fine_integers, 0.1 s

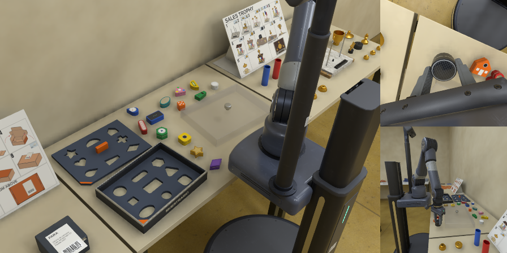R 243 -297 69, -1 0 -100, -64 77 0, 47. Base. Camera -523 1036 1232, 54 -54 -65, -69 -72 2
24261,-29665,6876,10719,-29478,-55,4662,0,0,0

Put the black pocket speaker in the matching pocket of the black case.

25444,-25752,9963,10853,-29432,-73,3670,4,-7,0
